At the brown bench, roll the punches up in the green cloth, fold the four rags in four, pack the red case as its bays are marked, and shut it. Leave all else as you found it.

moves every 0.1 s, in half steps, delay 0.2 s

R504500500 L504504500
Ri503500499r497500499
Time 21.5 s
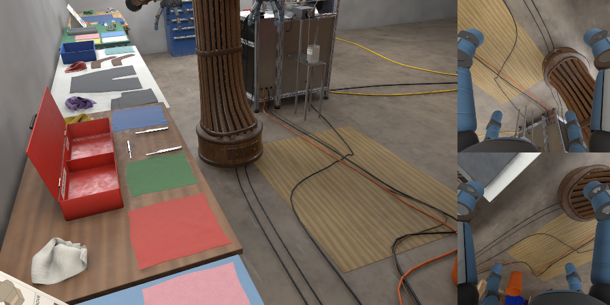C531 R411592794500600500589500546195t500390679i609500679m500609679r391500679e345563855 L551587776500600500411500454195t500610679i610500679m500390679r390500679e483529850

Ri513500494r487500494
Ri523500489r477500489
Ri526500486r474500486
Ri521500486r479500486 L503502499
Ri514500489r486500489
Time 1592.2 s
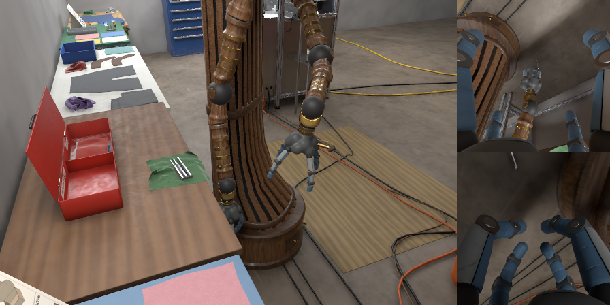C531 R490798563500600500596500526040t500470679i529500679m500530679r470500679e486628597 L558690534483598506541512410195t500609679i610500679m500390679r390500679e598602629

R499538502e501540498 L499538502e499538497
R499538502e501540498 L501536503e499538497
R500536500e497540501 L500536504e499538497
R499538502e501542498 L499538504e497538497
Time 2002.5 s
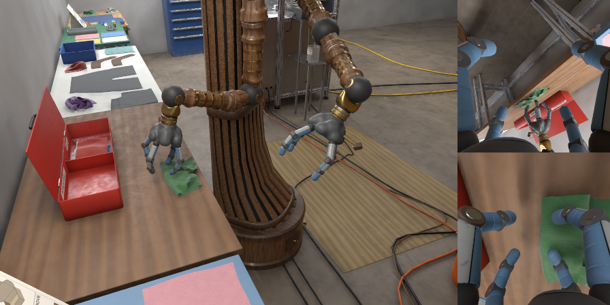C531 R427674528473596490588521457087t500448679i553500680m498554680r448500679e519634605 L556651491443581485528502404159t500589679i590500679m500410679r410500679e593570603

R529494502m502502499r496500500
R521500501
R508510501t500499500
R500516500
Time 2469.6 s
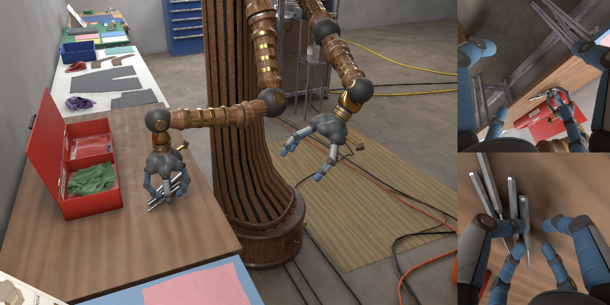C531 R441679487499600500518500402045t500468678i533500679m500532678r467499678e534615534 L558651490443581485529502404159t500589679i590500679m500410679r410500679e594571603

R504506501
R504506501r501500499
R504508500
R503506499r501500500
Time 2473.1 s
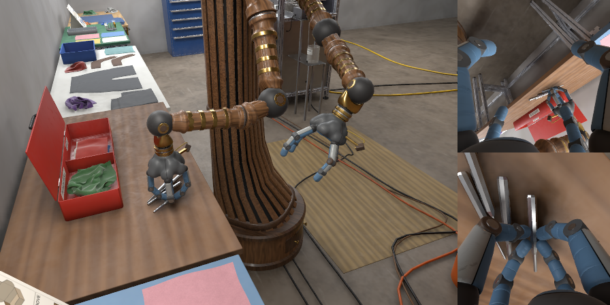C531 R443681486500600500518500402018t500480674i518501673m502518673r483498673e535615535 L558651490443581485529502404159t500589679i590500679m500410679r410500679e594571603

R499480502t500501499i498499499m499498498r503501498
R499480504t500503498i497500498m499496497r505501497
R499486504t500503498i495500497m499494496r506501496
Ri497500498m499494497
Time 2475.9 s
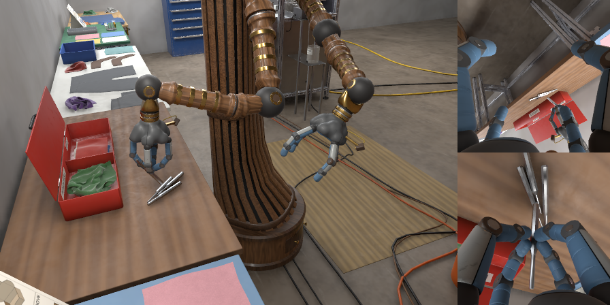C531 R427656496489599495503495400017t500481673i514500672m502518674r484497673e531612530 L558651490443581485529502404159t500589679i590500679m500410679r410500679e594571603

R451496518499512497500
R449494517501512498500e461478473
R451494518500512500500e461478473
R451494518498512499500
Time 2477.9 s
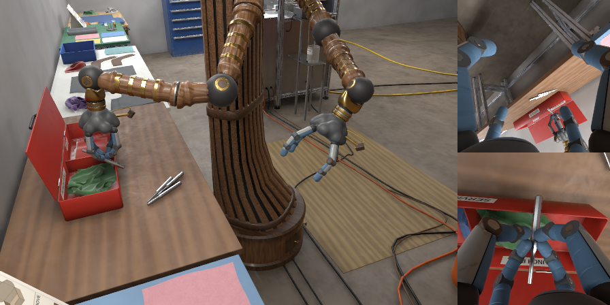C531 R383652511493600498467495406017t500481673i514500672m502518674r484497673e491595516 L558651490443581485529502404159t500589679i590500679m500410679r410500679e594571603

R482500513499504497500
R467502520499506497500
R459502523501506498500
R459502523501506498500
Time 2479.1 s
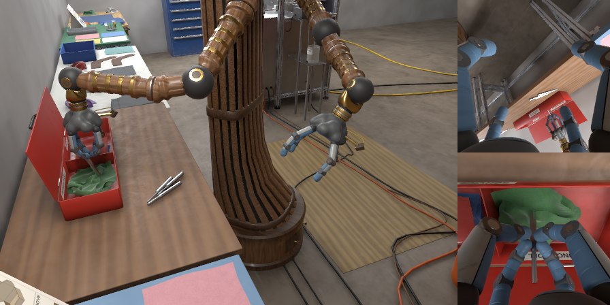C531 R366656520498600499458498409015t500481673i513500671m501516672r486499672e471589520 L558651490443581485529502404159t500589679i590500679m500410679r410500679e594571603

R499526502501500498500t500491506i511500508m500511508r489500508
R499526504t500494506i509500508m500509508r491500508
R499526504501500498500t500497504i506500506m500506506r494500506
R499522502t500503501i498500502m500498502r502500502
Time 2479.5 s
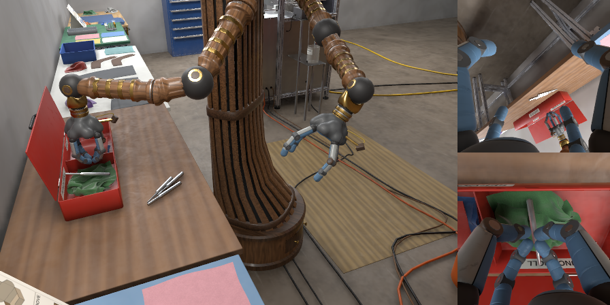C531 R366662520499600500458499409021t500478677i518500676m500518676r483500676e471590521 L558651490443581485529502404159t500589679i590500679m500410679r410500679e594571603

R499510502t500505500i495500500m500495500r505500500
Rt500505500i494500500m500494500r506500500
Rt500505500i494500500m500494500r506500500
Rt500505500i494500500m500494500r506500500
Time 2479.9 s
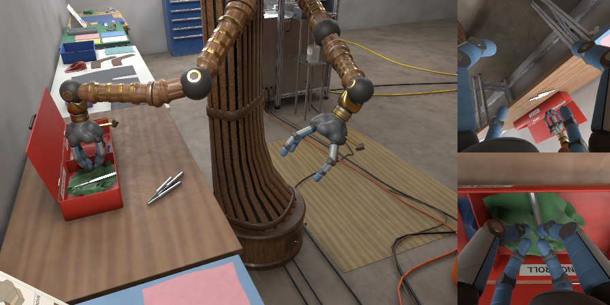C531 R366665520500600500458500409019t500480679i518500679m500519679r482500679e470591523 L558651490443581485529502404159t500589679i590500679m500410679r410500679e594571603

Rt500505500i494500499m500493499r506500499
Rt500505500i493500499m500493499r507500499
Rt500506500i494500499m500493499r506500499
R499492502t500506499i494500499
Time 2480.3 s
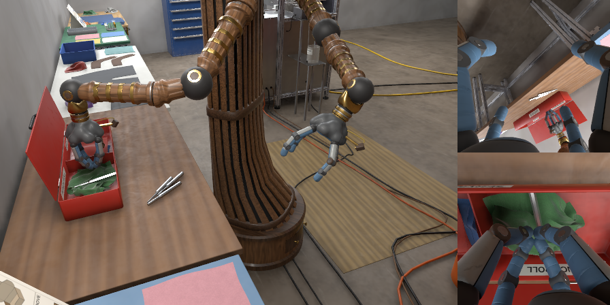C531 R366665520500600500458500409008t500485679i512500680m500513680r488500680e470591522 L558651490443581485529502404159t500589679i590500679m500410679r410500679e594571603

R500482500t500504498i499500498m500498498r501501498
R503476499499500502500t500500498i502500498m500501497r498500498
R503476499t500503498i498500498m500497497r502500498
R503478499t500498499i503500499m500502499r497500499
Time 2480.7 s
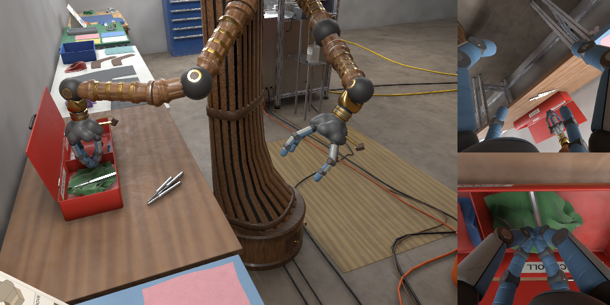C531 R366663520499600500458500409005t500488680i512500680m500512681r489500680e470591522 L558651490443581485529502404159t500589679i590500679m500410679r410500679e594571603

R501478498t500500499i500500499m500500499r499500499
R503478493499500502500t500495499i505500499m500505499r494500499
R507478486499500504500t500499500i501500500m500501500r499500500
R512480479500500504500t500494500i506500500m500506500r494500500
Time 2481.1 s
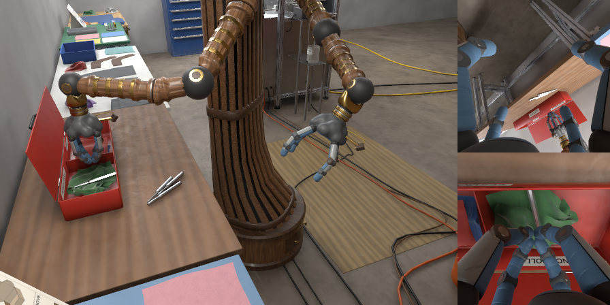C531 R366658519498600500458499409008t500486679i513500679m500514679r487500679e471590521 L558651490443581485529502404159t500589679i590500679m500410679r410500679e594571603

R513480477t500499500i502500500m500502500r498500500
R513480477501500503500t500493500i507500500m500507500r493500500
R513480477500500504500t500499500i502500500m500502500r498500500
R510480478500500504500t500494500i507500500m500507500r493500500
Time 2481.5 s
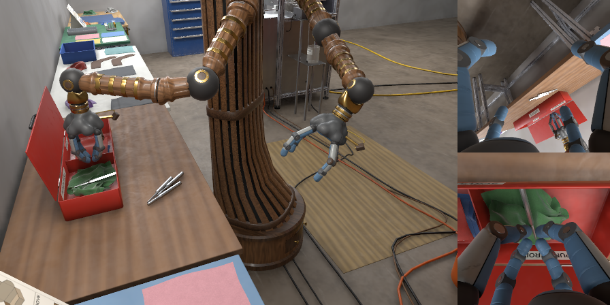C531 R369654514496600500458498409016t500482679i517500678m500518679r482500678e475590518 L558651490443581485529502404159t500589679i590500679m500410679r410500679e594571603

R512480479500500504500t500499500i502500500m500502500r498500500
R525484473501496503500t500493500i507500500m500507500r493500500e530498483
R544492469501492503500t500498501i502500501m500502501r498500501e548508486
R556496465500488504500t500494500i506500501m500506500r494500501e559518492
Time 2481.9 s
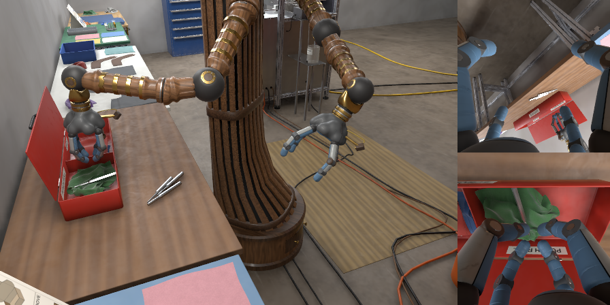C531 R372650508492600501458497409026t500477679i522500678m500523678r477500678e480590516 L558651490443581485529502404159t500589679i590500679m500410679r410500679e594571603

R559498467500488504500t500499500i502500500m500502500r498500500e562522495
R559496467500490504500t500496500i505500500m500504500r496500500
R557496468501490503500t500499500i502500500m500501500r499500500
R555496467501488503500t500496500i504500500m500504500r496500500
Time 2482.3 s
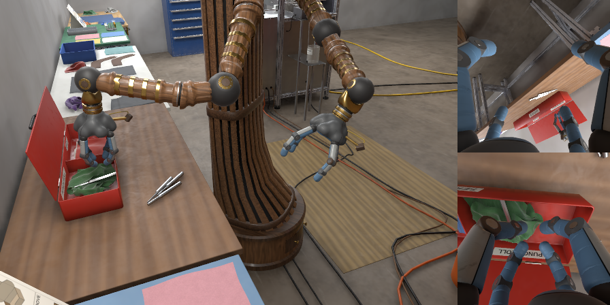C531 R384649500488599500466496406036t500472679i527500679m500528679r472500679e492593513 L558651490443581485529502404159t500589679i590500679m500410679r410500679e594571603

R557498468500488504500t500499500i501500500m500501500r499500500
R558498466500490504500t500497500i503500500m500503500r496500500
R558496466501490503500e551508502
R539496476499492502500m500502500r498500500
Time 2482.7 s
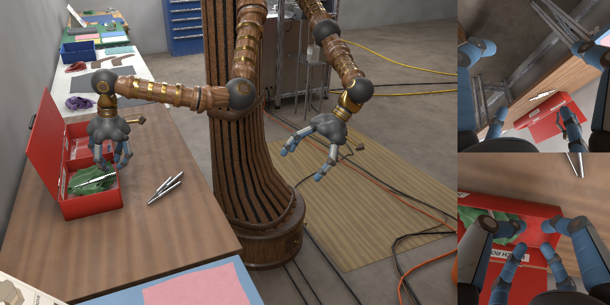C531 R396649492484599500474496403042t500469679i530500679m500530679r470500679e505599515 L558651490443581485529502404159t500589679i590500679m500410679r410500679e594571603

R516498491
hold
R496500505501500498500
hold
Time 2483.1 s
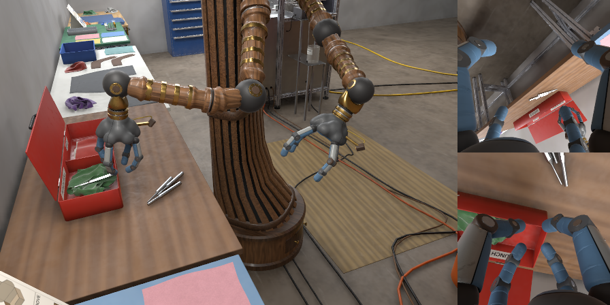C531 R403648487483598499479495402045t500467679i532500679m500532679r467500679e513601516 L558651490443581485529502404159t500589679i590500679m500410679r410500679e594571603

R501498503
R521500508498496499500
R546506515498490499500
R560510522497486501500
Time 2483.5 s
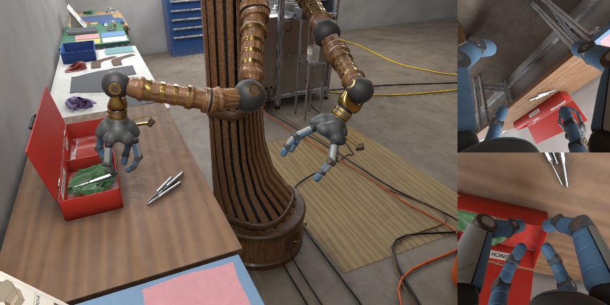C531 R404649488483599499479496402045t500467679i532500679m500532679r467500679e513600515 L558651490443581485529502404159t500589679i590500679m500410679r410500679e594571603

R564510522497484501500
R564510522498486499500
R563512521499486497500e547528539
R553520518500486496500e537520533
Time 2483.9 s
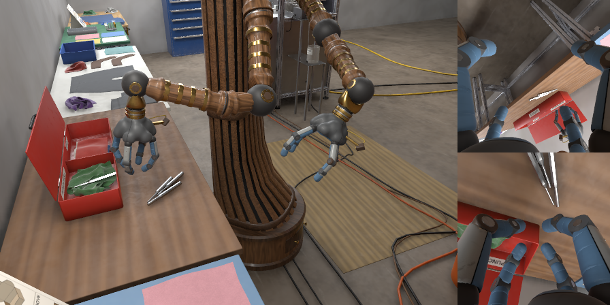C531 R415650491483598496488494401045t500467679i532500679m500532679r467500679e523608523 L558651490443581485529502404159t500589679i590500679m500410679r410500679e594571603

R541530511503488493500e521516525
R534536506504488491500e510512519
R531536507504488491500e509512516
R531534507504488491500e509510516
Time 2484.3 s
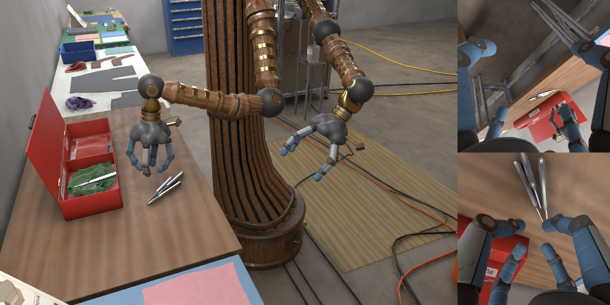C531 R428656494486599495499495400045t500467679i532500679m500532679r467500679e531614532 L558651490443581485529502404159t500589679i590500679m500410679r410500679e594571603

R531534507505488493500
R531534507505490493500
R531536507503490493500
R521532506503492493500
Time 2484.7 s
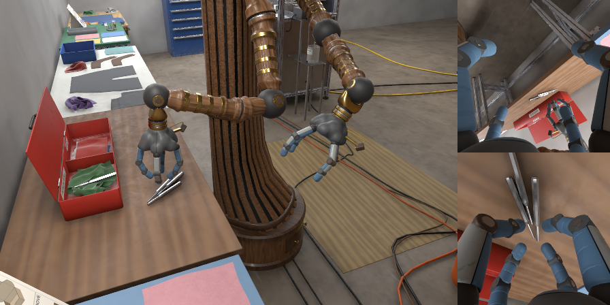C531 R435664495491600497508498400045t500467679i532500679m500532679r467500679e534617537 L558651490443581485529502404159t500589679i590500679m500410679r410500679e594571603

R507526503503496493500
R499524502
R497524501500500496500
R499522504501500496500
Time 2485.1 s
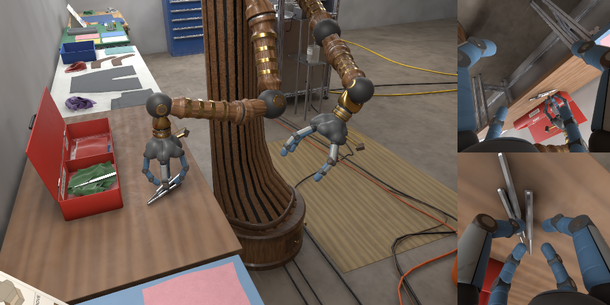C531 R439671495497600499512499401045t500467679i532500679m500532679r467500679e534619540 L558651490443581485529502404159t500589679i590500679m500410679r410500679e594571603

R499522504502500494500e493494489
R499516504e496494488
R499510502
R499504502
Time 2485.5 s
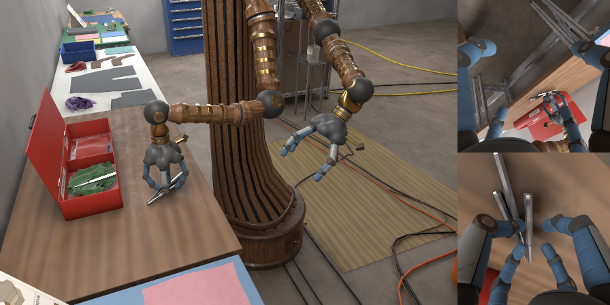C531 R439676496499600500512500401045t500467679i532500679m500532679r467500679e533618539 L558651490443581485529502404159t500589679i590500679m500410679r410500679e594571603

R499504502
R499504502
R501504503
R501502503
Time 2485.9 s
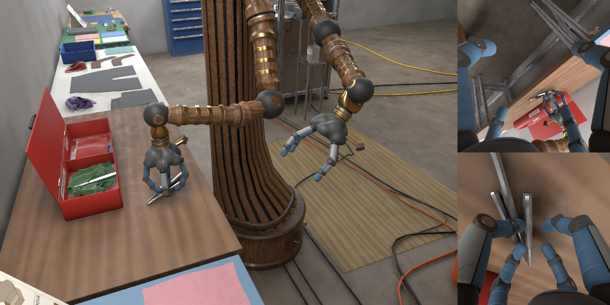C531 R439678495500600500512500401045t500467679i532500679m500532679r467500679e533618539 L558651490443581485529502404159t500589679i590500679m500410679r410500679e594571603

R502500501
R503500499
R505500498
R504500500
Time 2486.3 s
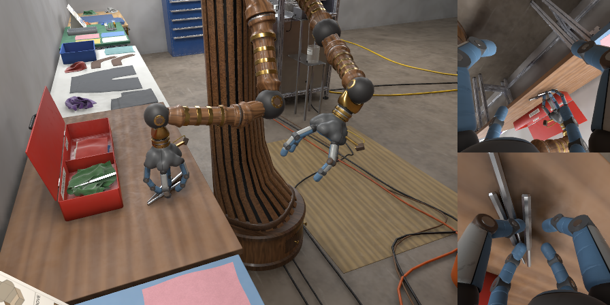C531 R439679495500600500512500401045t500467679i532500679m500532679r467500679e533619540 L558651490443581485529502404159t500589679i590500679m500410679r410500679e594571603

R504502500
R504504500
R505506498
R503506499
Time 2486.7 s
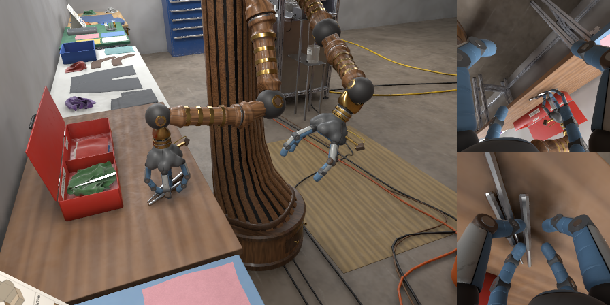C531 R440679495500600500512500401045t500467679i532500679m500532679r467499679e534619540 L558651490443581485529502404159t500589679i590500679m500410679r410500679e594571603

R503504499
R504504500
R505506498
R504506500
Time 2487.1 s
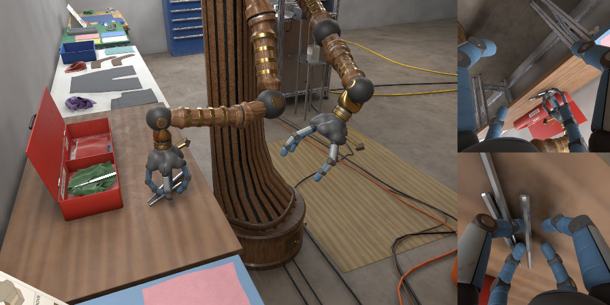C531 R441680494500600500512500401045t500467679i532500679m500532679r467500679e534619540 L558651490443581485529502404159t500589679i590500679m500410679r410500679e594571603

R504506500
R502502501
hold
hold
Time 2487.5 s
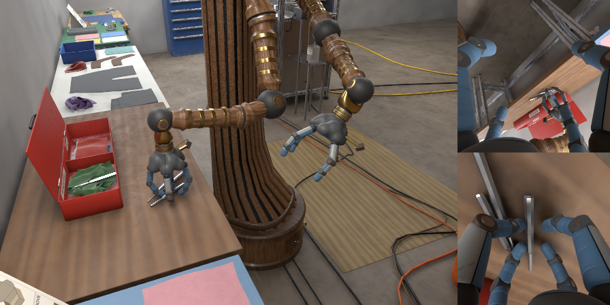C531 R442681493500600500512500401046t500467679i532500679m500532679r467500679e534619540 L558651490443581485529502404159t500589679i590500679m500410679r410500679e594571603

Rt500504500i497500500m500497500r504501500
R499500502t500503499i496500499m500496499r504500499
Rt500506498i492500497m500492497r508500497
Rt500506497i491500496m500491496r509500496
hold
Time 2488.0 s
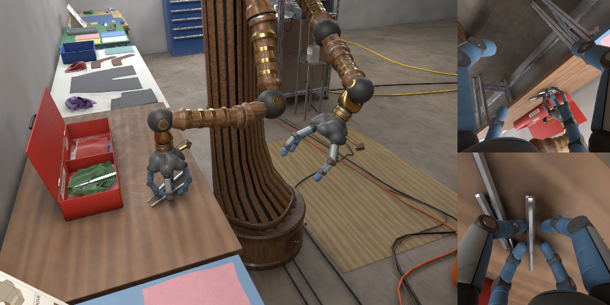C531 R442682493500600500512500401040t500470678i530500678m500530678r470500678e534619540 L558651490443581485529502404159t500589679i590500679m500410679r410500679e594571603

Ri496500499m500496499
Rt500501500
R501498503t500501500r501500500
Rt500501500i499500500m500499500
Rt500501500r501500500
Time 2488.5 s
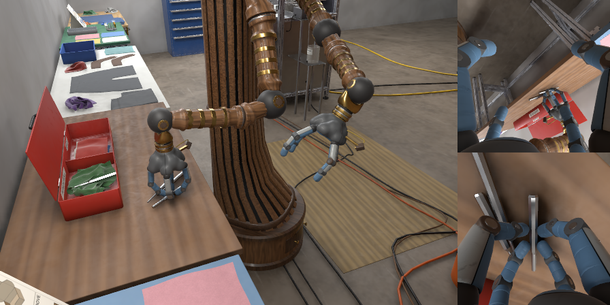C531 R442682493500600500512500401027t500475676i522500675m500522675r478500675e534619540 L558651490443581485529502404159t500589679i590500679m500410679r410500679e594571603

hold
R499500504t500499501i502500501m500502501r498500501
Ri503500502m500503502r497500502
R499502502
R499502502r499500501
Ri499500500m500499500
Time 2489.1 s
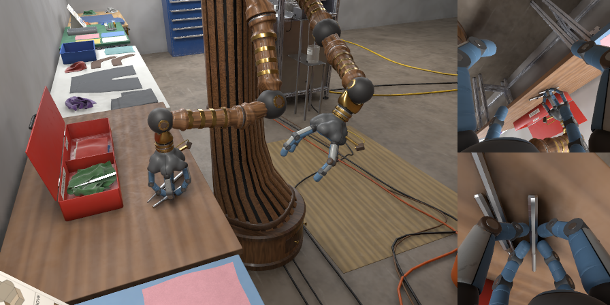C531 R442682493500600500512500401027t500476677i522500676m500523676r477500676e535619541 L558651490443581485529502404159t500589679i590500679m500410679r410500679e594571603

R499502502t500501500r502500499
Ri498500499m500498499r503500499
Rt500502500i497500499m500497499r503500499
Ri496500498m500496498r503500498
Rt500502499
Rr503500499
Rt500502499
Rr502501500
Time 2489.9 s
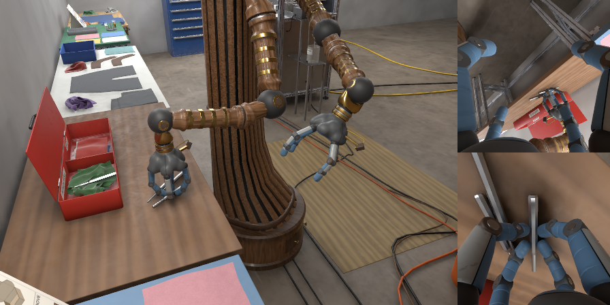C531 R442682493500600500512500401024t500477676i521500676m501521676r479499675e534619541 L558651490443581485529502404159t500589679i590500679m500410679r410500679e594571603

R499498502m499498499
R499494502
R499492502t500500501i500499500m499500500r500501500
R499488502
R501484503
R500482504t500501500i499500500m500499500r501500500
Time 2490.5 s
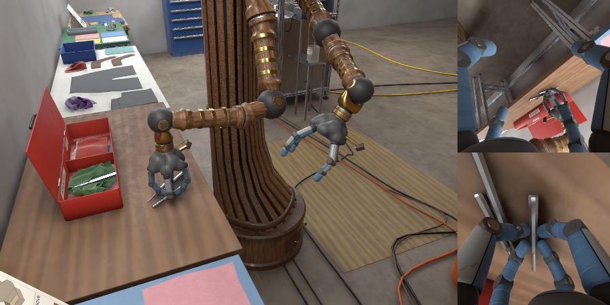C531 R442681493500600500512500401023t500478676i520501676m501521676r479499676e534619540 L558651490443581485529502404159t500589679i590500679m500410679r410500679e594571603

R499480504t500502499i498500500m500498500r502500500
R499480502t500500502i503500503m500503503r497500503
R499486502t500501502i501500503m500501503r499500503
Rt500502501i500500502m500500502r500500502
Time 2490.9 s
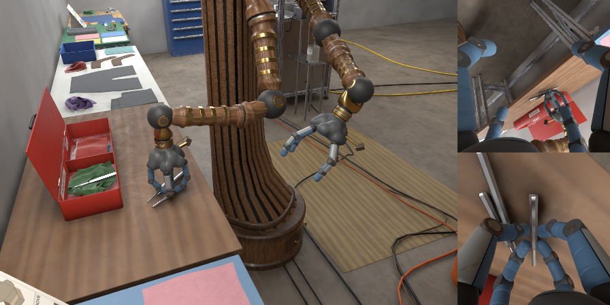C531 R442678493500600500512500401022t500478677i520500676m500520676r480500676e534619540 L558651490443581485529502404159t500589679i590500679m500410679r410500679e594571603

Rt500505500i497500501m500497501r504500501
Rt500505500i495500500m500496500r505500500
Rt500504500i495500500m500495500r505500500
Rt500505500i494500500m500495500r506500500
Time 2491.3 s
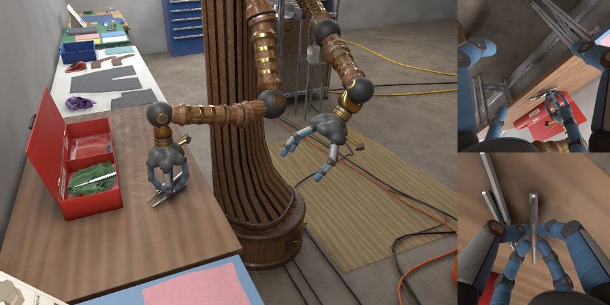C531 R442676493500600500512500401020t500481679i521500679m500521679r479500679e534618540 L558651490443581485529502404159t500589679i590500679m500410679r410500679e594571603

Rt500505500i495500500m500495500r505500500
Rt500505500i494500500m500495500r506500500
Rt500505500i494500500m500494500r506500500
Rt500501500i499500499m500499500r502500499
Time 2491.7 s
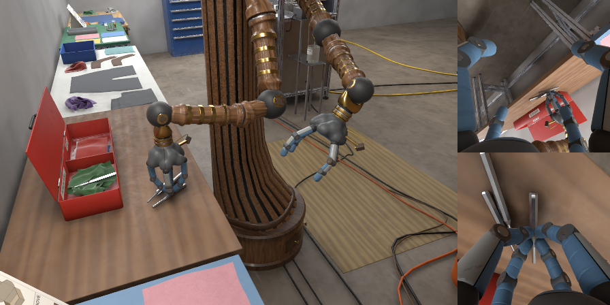C531 R442676493500600500512500401009t500487679i515500679m500515679r485500679e534618540 L558651490443581485529502404159t500589679i590500679m500410679r410500679e594571603

Rt500496499i502500498m500502499r498500498
Rt500496499
Rr498500499
Ri501500500
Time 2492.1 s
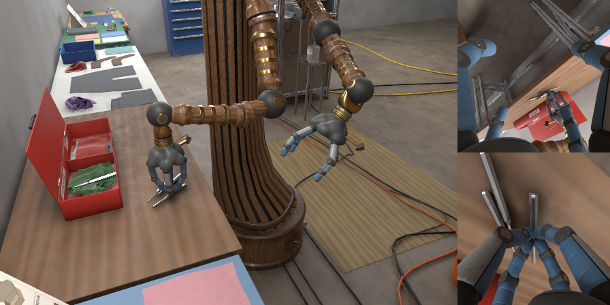C531 R442676493500600500512500401005t500489680i513500680m500513680r487500680e534618540 L558651490443581485529502404159t500589679i590500679m500410679r410500679e594571603

Rt500495500i506500501m500505500r494500501
Rm500505500
Rr496500500
Rt500499500i501500500
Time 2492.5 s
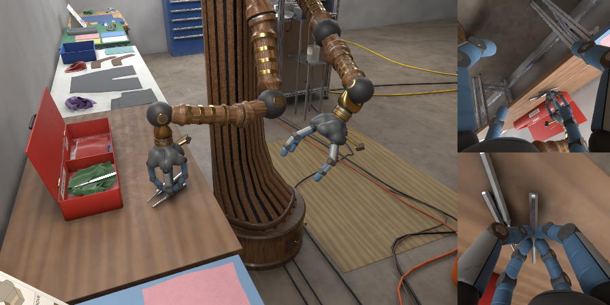C531 R442676493500600500512500401015t500483679i517500679m500517678r483500679e534618540 L558651490443581485529502404159t500589679i590500679m500410679r410500679e594571603

Rt500494500i506500500m500506500r494500500
hold
hold
Rt500499500i502500500r498500500
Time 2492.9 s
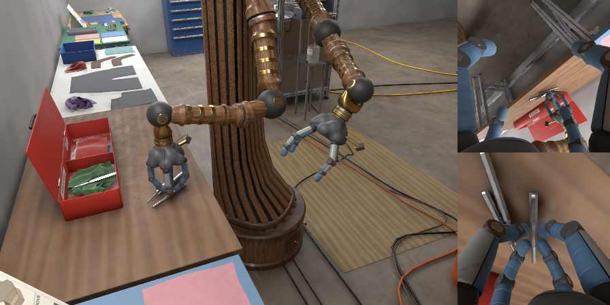C531 R442676493500600500512500401025t500477679i522500679m500522678r478500679e534618540 L558651490443581485529502404159t500589679i590500679m500410679r410500679e594571603

Rt500495500i506500500m500506500r494500500
hold
hold
Ri501500500r499500500
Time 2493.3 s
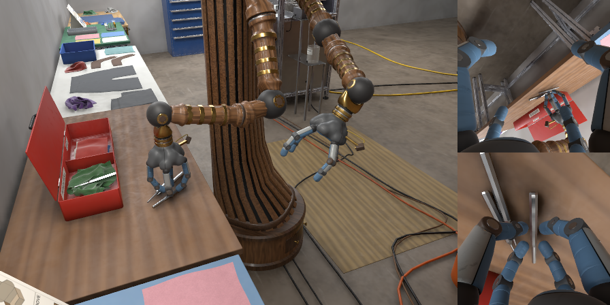C531 R442676493500600500512500401035t500472679i527500679m500527678r473500679e534618540 L558651490443581485529502404159t500589679i590500679m500410679r410500679e594571603

Rt500494500i506500500m500506500r494500500
hold
hold
hold
R499506502
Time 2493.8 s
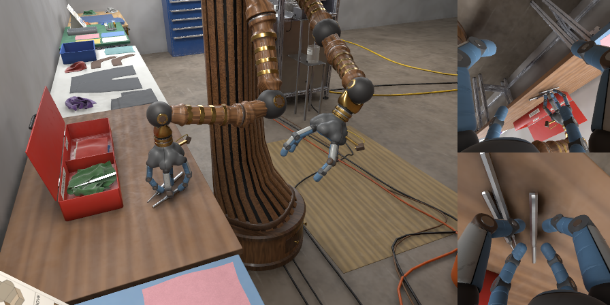C531 R442676493500600500512500401048t500466679i534500679m500533678r466500679e534618540 L558651490443581485529502404159t500589679i590500679m500410679r410500679e594571603

R499518502
R499522504
R499516504
R499510502
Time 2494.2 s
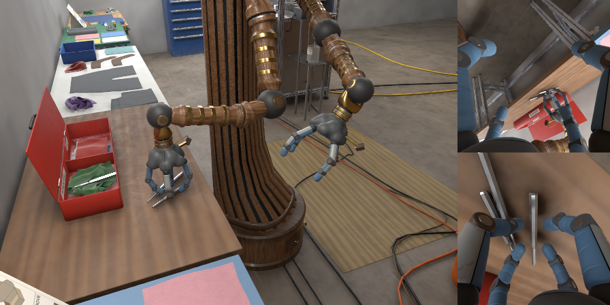C531 R442678493500600500512500401051t500464679i536500679m500535678r464500679e534619540 L558651490443581485529502404159t500589679i590500679m500410679r410500679e594571603

R499504502
R501502503
hold
R499498504
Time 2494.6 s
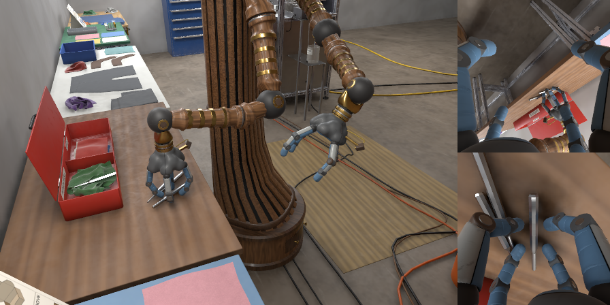C531 R442681493500600500512500401051t500464679i536500679m500535678r464500679e534619541 L558651490443581485529502404159t500589679i590500679m500410679r410500679e594571603

hold
Rt500501500i499500500r501500500
Ri498500500m500499500
Rt500505498i492500497m500493497r508500497
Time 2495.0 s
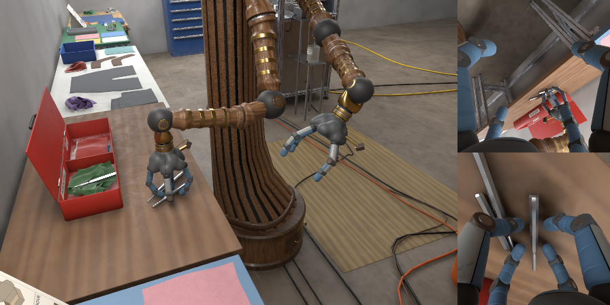C531 R442681493500600500512500401051t500465679i535500679m500535678r464500679e534619541 L558651490443581485529502404159t500589679i590500679m500410679r410500679e594571603

Rt500510496i485500494m500485494r515500494
Rt500513495i482500492m500482493r518500492
Rt500496502i505500503m500506503r495500503
Rt500494503i507500504m500508504r493500504
Rt500499501i502500502m500502502r498500502
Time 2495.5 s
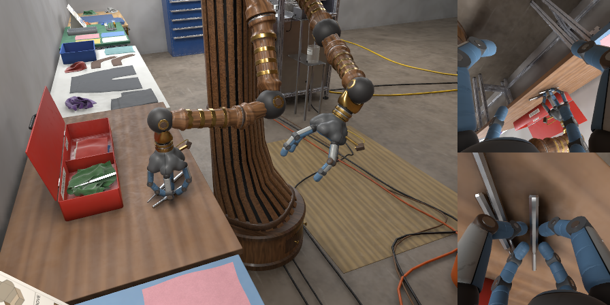C531 R442681493500600500512500401028t500475675i522500674m500522673r478500674e534619541 L558651490443581485529502404159t500589679i590500679m500410679r410500679e594571603

Rt500509496i489500495m500489495r511500495
Rt500500501i502500502m500501502r499500502
Rt500499501i501500501m500502501r499500501
Rt500494503i508500504m500508504r493500504
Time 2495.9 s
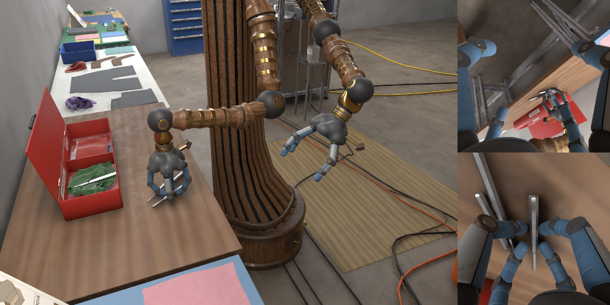C531 R442681493500600500512500401036t500471677i526500677m500527677r474500676e534619541 L558651490443581485529502404159t500589679i590500679m500410679r410500679e594571603

Rt500499501i500500501m500500501r499500501
Rt500498502i503500502m500503502r497500502
R499500502t500500501i501500500m500501500r499500500
Rt500505498i493500497m500493497r508500497
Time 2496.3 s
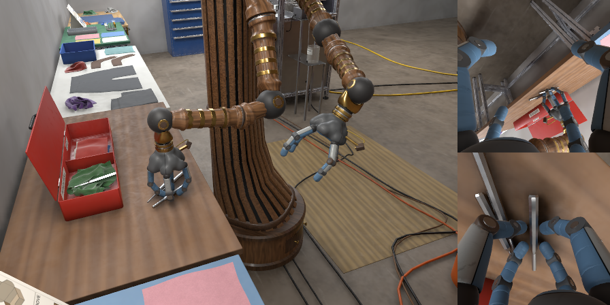C531 R442681493500600500512500401038t500471678i527500678m500528678r473500678e534619541 L558651490443581485529502404159t500589679i590500679m500410679r410500679e594571603

Rt500511495i485500493m500485493r516500493
Rt500513494i482500491m500482491r518500491
Rt500508496i488500494m500488494r512500494
Rt500501499i495499498m499496498r505501497
R500500504t500501500i495498498m498496498r506502497
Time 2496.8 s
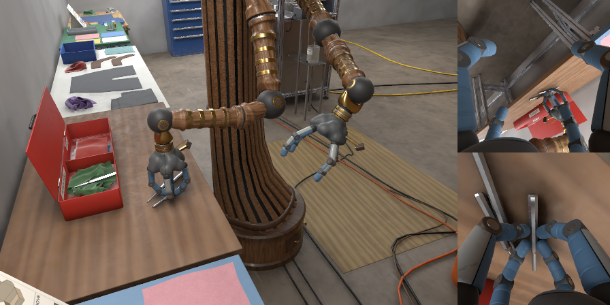C531 R442682493500600500512500401022t500478676i519501675m500520674r481499675e534619541 L558651490443581485529502404159t500589679i590500679m500410679r410500679e594571603

R500502504i494498498m498495498r507502497
R501504503t500502499i493498497m498494497r508502496
R499506502t500503498i492498495m498492496r509502495
R499508504
Ri493497496
Rt500502499
